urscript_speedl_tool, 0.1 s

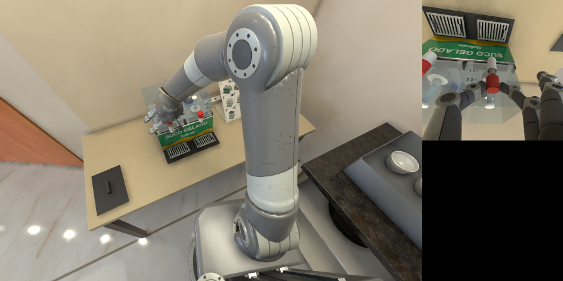R -206 636 566, -27 88 38, -87 -5 -50, 23, tips 0 -24 175, 30 100 175, 0 22 178, -30 99 175. Base. Camera 921, 0 82 57, 100 0 0

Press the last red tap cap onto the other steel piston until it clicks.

speedl(in_tool([0.016, -0.002, 0.029, 0.00, 0.00, 0.00]), a=5)
rq_move(242)
set_thumb([0.000, 0.000, 0.000])
set_index([0.000, 0.000, 0.000])
set_middle([0.000, 0.000, 0.000])
set_ring([0.000, 0.000, 0.000])
set_base([0.000, 0.000, 0.00])
